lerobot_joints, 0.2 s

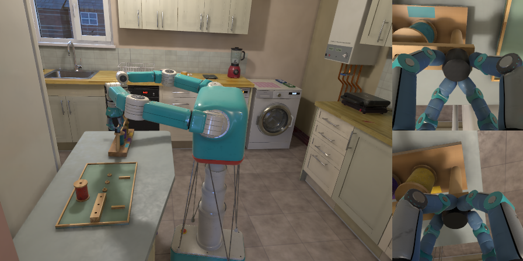R joints 94 41 -82 52 101 -90 163, 611 -244 163, 0 0 -100, -68 -73 0, 20, tips 0 -10 119, 7 0 118, 0 24 123, -31 0 126. L joints 99 23 -78 58 -82 91 -157, 552 48 165, 1 1 -100, -85 53 -1, 22, tips 0 25 123, 27 0 124, 0 -11 119, -10 0 119. Torso joints 427. Base. Camera 36 1229 703, 7 -92 -39, -99 -9 5
{"right_j1.pos": 94.2, "right_j2.pos": 40.7, "right_j3.pos": -81.5, "right_j4.pos": 51.6, "right_j5.pos": 101.1, "right_j6.pos": -90.4, "right_j7.pos": 162.8, "right_grip.pos": 16, "right_thumb_x.pos": 0.0, "right_thumb_y.pos": -9.9, "right_thumb_z.pos": 118.5, "right_index_x.pos": 7.4, "right_index_y.pos": 0.0, "right_index_z.pos": 117.9, "right_middle_x.pos": 0.0, "right_middle_y.pos": 23.6, "right_middle_z.pos": 122.9, "right_ring_x.pos": -30.6, "right_ring_y.pos": 0.0, "right_ring_z.pos": 125.6, "left_j1.pos": 98.7, "left_j2.pos": 23.2, "left_j3.pos": -77.5, "left_j4.pos": 58.0, "left_j5.pos": -81.8, "left_j6.pos": 90.9, "left_j7.pos": -157.4, "left_grip.pos": 18, "left_thumb_x.pos": 0.0, "left_thumb_y.pos": 25.0, "left_thumb_z.pos": 123.5, "left_index_x.pos": 27.4, "left_index_y.pos": 0.0, "left_index_z.pos": 124.0, "left_middle_x.pos": 0.0, "left_middle_y.pos": -10.8, "left_middle_z.pos": 119.4, "left_ring_x.pos": -10.2, "left_ring_y.pos": 0.0, "left_ring_z.pos": 118.9, "t1.pos": 427.2, "forward.pos": 0.0, "left.pos": 0.0, "turn_left.pos": 0.0}

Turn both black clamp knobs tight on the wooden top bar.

{"right_j1.pos": 94.1, "right_j2.pos": 40.7, "right_j3.pos": -81.5, "right_j4.pos": 52.1, "right_j5.pos": 101.1, "right_j6.pos": -90.1, "right_j7.pos": 163.3, "right_grip.pos": 24, "right_thumb_x.pos": 0.0, "right_thumb_y.pos": -20.0, "right_thumb_z.pos": 120.0, "right_index_x.pos": 20.5, "right_index_y.pos": 0.0, "right_index_z.pos": 119.9, "right_middle_x.pos": 0.0, "right_middle_y.pos": 30.0, "right_middle_z.pos": 122.4, "right_ring_x.pos": -36.1, "right_ring_y.pos": 0.0, "right_ring_z.pos": 124.5, "left_j1.pos": 98.6, "left_j2.pos": 23.2, "left_j3.pos": -77.6, "left_j4.pos": 58.3, "left_j5.pos": -81.8, "left_j6.pos": 90.9, "left_j7.pos": -157.5, "left_grip.pos": 28, "left_thumb_x.pos": 0.0, "left_thumb_y.pos": 32.5, "left_thumb_z.pos": 122.9, "left_index_x.pos": 34.9, "left_index_y.pos": 0.0, "left_index_z.pos": 124.0, "left_middle_x.pos": 0.0, "left_middle_y.pos": -23.3, "left_middle_z.pos": 120.9, "left_ring_x.pos": -22.7, "left_ring_y.pos": 0.0, "left_ring_z.pos": 120.4, "t1.pos": 427.2, "forward.pos": 0.0, "left.pos": 0.0, "turn_left.pos": 0.0}
